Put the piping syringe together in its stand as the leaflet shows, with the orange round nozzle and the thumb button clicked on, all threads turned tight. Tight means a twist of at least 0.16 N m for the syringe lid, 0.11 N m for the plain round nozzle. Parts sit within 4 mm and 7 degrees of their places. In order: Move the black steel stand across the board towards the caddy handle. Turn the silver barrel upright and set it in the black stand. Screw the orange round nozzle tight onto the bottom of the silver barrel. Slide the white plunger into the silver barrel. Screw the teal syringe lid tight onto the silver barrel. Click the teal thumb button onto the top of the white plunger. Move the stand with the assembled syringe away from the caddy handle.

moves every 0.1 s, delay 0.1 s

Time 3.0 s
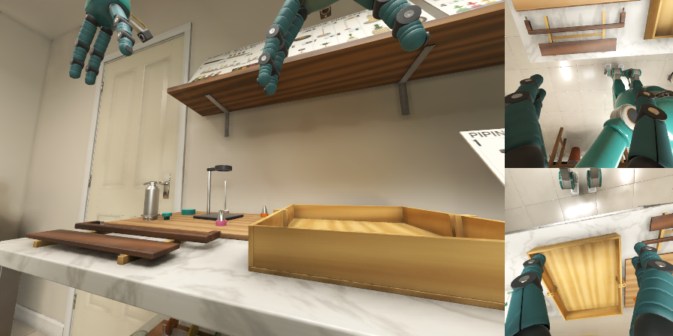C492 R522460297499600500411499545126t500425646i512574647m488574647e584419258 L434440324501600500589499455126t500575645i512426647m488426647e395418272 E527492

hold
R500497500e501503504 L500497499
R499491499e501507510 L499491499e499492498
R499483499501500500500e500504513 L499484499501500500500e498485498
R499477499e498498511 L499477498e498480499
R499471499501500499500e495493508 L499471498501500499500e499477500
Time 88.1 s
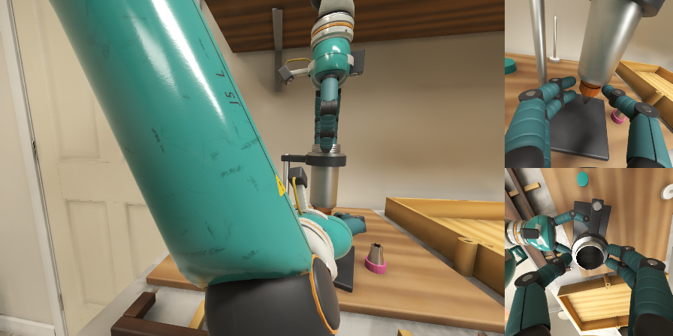C508 R531497327500600500535500594048t500467645i512533646m488532646e594434287 L532531327548517586587481455036t500527645i512474646m488474646e469454278 E490508

Rt500503500i500497500m500496500 Lt500496500i500503500m500504500
Rt500504500i500496500 Lt500496500i500504500m500504500
Rt500504501i500496501m500496501 Lt500496501i500503501m500504501
Rt500504500i500496500m500496500 Lt500496500i500504500m500504500
Rt500501500i500495500m500501500 Lt500501500i500504500m500505500
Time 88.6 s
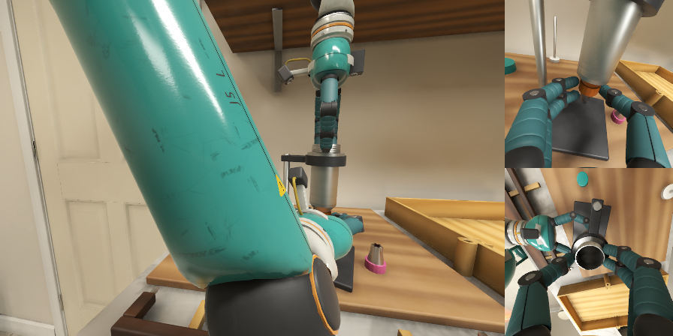C508 R531497327500600500535500594040t500472646i512529647m488528647e594434287 L532531327548517586587481455026t500522646i512478647m488479647e470454278 E490508

Rt500499500i500495500m500501500 Li500505500m500505500
Rt500504499i500498499m500497499 Lt500495499i500502500m500502500
Rt500510497i500494498m500492498 Lt500488496i500504498m500504498
Lt500482494i500508497m500508497
Rt500510497i500493498m500492498 Li500510496m500510496
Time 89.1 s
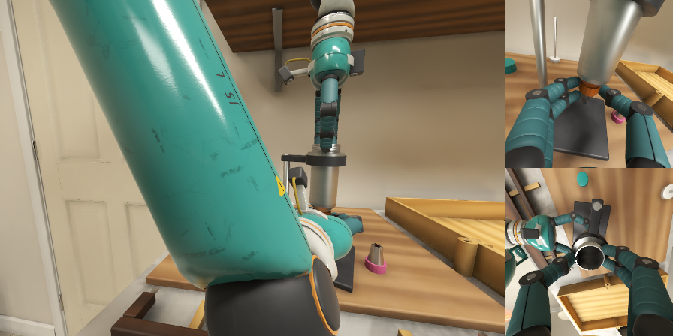C508 R531497327500600500535500594037t500473645i512527646m488527646e594434287 L532531327548517586587482455023t500521645i512480646m488481647e470454278 E490508

Rt500511497i500492498m500491498 Li500511496m500511496
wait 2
R500500500500505500500t500515496i500489498m500488498 Lt500482493i500514495m500514495
R500500500500510500500t500516495i500488497m500487497 Lt500481492i500515495m500515494
R500500500500512500500t500517495i500487497m500486497
R501500500500511500500t500519494i500485496m500484496 Lt500481492
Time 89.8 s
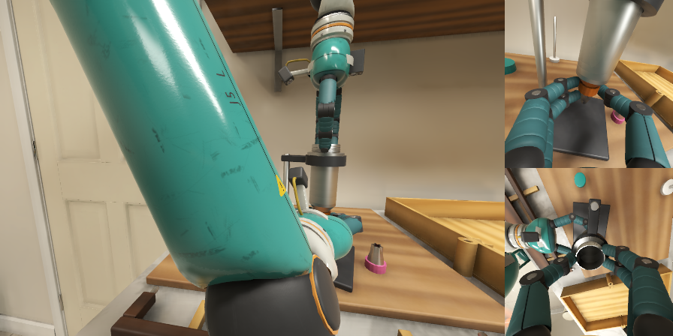C508 R531497327500600500542500591036t500474645i512526646m488527646e594434287 L532531327548517586587482455021t500519645i512480646m488481646e470454278 E490508

R500500500500499500500t500519493m500483495 L500500500500500500500
hold
hold
hold
hold
R500500500500502500500
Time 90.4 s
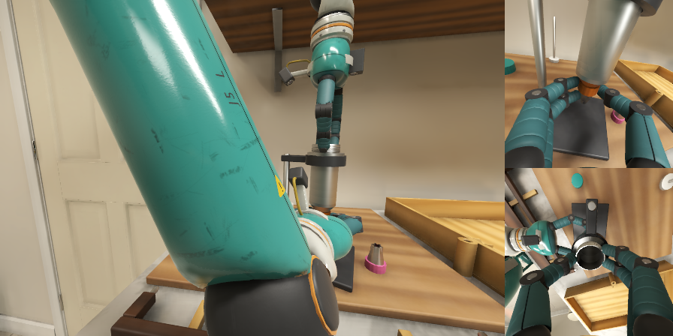C508 R531497327500600500545500589035t500474645i512526646m488527646e594434287 L532531327548517586587482454021t500519645i512480646m488481646e470454278 E490508

R500500500500504500500
R500500500500505500500
R500500500500505500500
R500500500500505500500
R500500500500505500500
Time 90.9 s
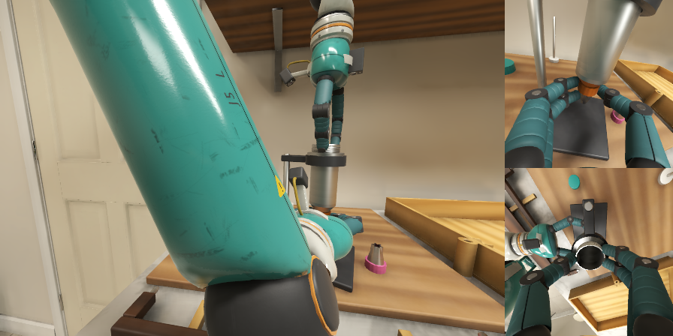C508 R531497327500600500551500586035t500474645i512526646m488527646e594434287 L532531326549517586587482454021t500519644i512480647m488481646e470454278 E490508

hold
R500500500500502500500 Lt500482493i500516494m500516494
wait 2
Rt500510497i500492498m500492498 Lt500491497i500508497m500508497
Rt500501500i500499500m500499500 Lt500499500i500501500m500501500
Rt500499500i500502500m500501500 Lt500501500i500499500m500499500
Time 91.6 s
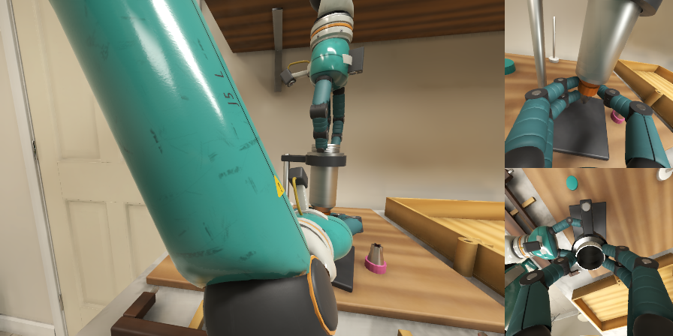C508 R531497327500600500554500584036t500474645i512526646m488527646e594434287 L532531327549517586587482454022t500519645i512480647m488481646e470454278 E490508

Rt500498500i500503500m500503500 Lt500503500i500497500m500498500
Rt500497500i500504500m500504500 Lt500503500i500496500m500496500
Rt500495500i500505500m500505500 Lt500505500i500496500m500495500
Rt500495500m500503500 Lt500505500
Ri500502500
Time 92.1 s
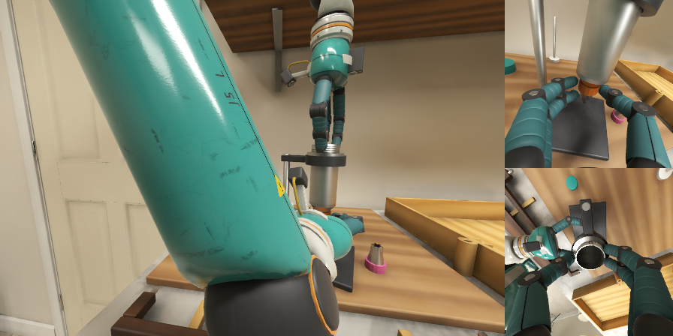C508 R531497327500600500555500584044t500470645i512531647m488531647e594434287 L532531327548517586587482455031t500524645i512476647m488477647e470454278 E490508

hold
hold
R500498500 L499500498
R500495500 L498500496
R500491500 L495500492t500500501
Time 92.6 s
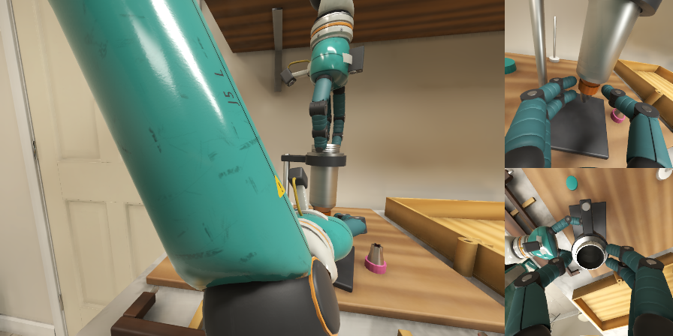C508 R531497327500600500555500584049t500467645i512533647m488533647e594434287 L532531326548517586587482455036t500527645i512474647m488474647e470454278 E490508

R500487500501501502500 L492500486
R500486501504504507500t500508500i500492500m500492500 L489499484498499498500t500508501i500491500m500491500
R499487501508508514500t500502500i500498500m500498500 L487499485495498495500t500516500i500484500m500484500
R498489503515512522500t500508499i500493499m500493499 L483500488488496489500
R496491504523515529500t500504500i500495500m500495500e551507465 L477499493481492481500
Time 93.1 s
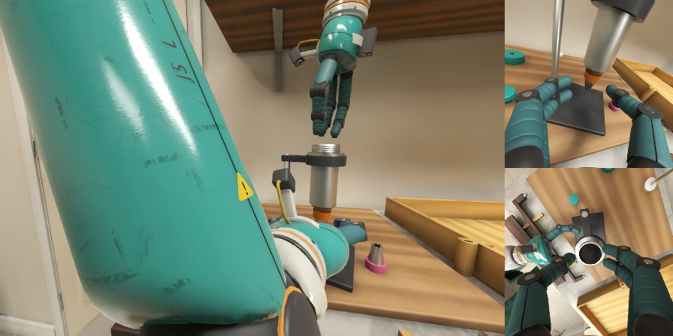C508 R530490328485598510561502579041t500470645i512529647m488529647e600433283 L526531319547520586587474458056t500538646i512464647m488464647e467453279 E490508

R495493505527512532500e552513461 L472498497475488475500
R494495505527505531500t500503501i500496501m500496501e546519463 L470497497473486472500
R493496505527499528500t500501500i500499500m500499500 L470496498473484472500
R494498505523493525500t500510497i500492498m500492498 L473497498476484475500
R496498506520488523500t500501500i500499500m500499500 L476495498478484477500
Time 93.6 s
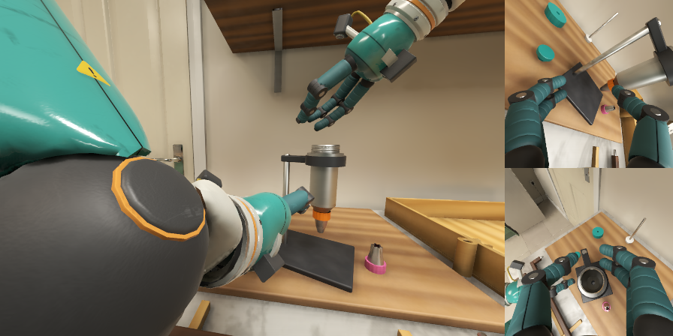C508 R526486332441561553569503573030t500476645i512523647m488523647e624441266 L511530317540539583567426503067t500543646i512459647m488459647e440452280 E490508

R498499508519486522500t500506499i500494499m500494499 L477495497479483478500
R499499509518484523500t500497502i500501501m500501501 L474494497478480477500
R499499509516481524500t500498501 L472493496476477475500
R500498507513482520500e497519515 L469491495475473472500e461496483
R501499505508487515500 L467489494473468471500e461494480
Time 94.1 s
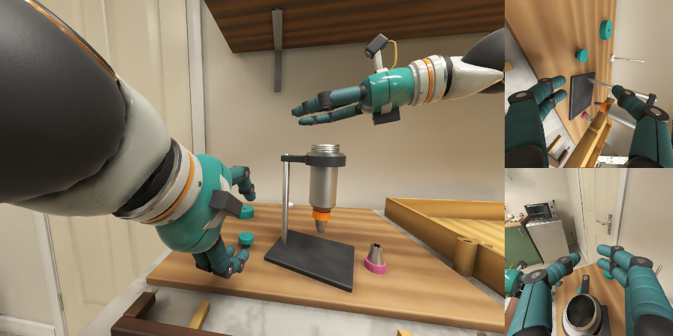C508 R525483336411513543543501590025t500478645i512520647m488520647e629450263 L496527315531557576517418555068t500543646i512458647m488459647e417453275 E490508

R502499503504493510500 L467488493473465471500e463494478
L466487492474462472500
R499500500501499501500 L466487491474460473500
L467486492475459475500
L468485492476458477500
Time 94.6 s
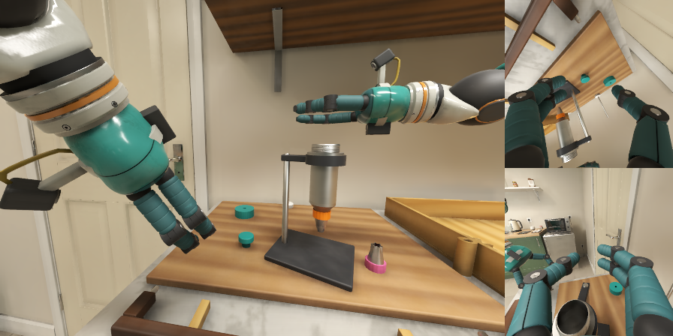C508 R525483337406500534534500594026t500478645i512521647m488521647e628455267 L477520310519578560434465567068t500543646i512458647m488459647e398449263 E490508

L468484492476456479500e483489478
L468484492477454481500e486487479
L468483492478453484500
L468484492478452487500
L469483492479452489500
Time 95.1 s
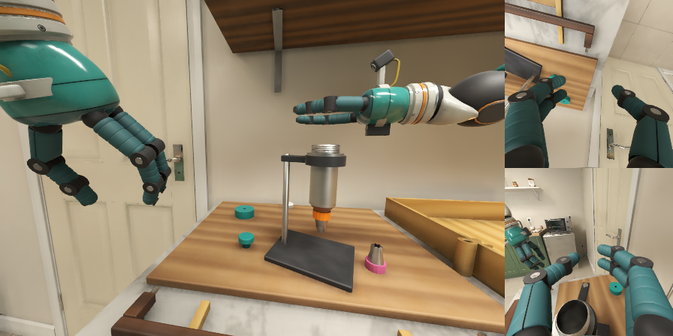C508 R525483337406500534534500594026t500478645i512521647m488521647e628455267 L459512305510593535401513493068t500543646i512458647m488459647e388444251 E490508

L469481493480451492500
L470481494481451495500e499489492
L473483495484456497500e502488494
L477485496487462500500
L483488498490472501500
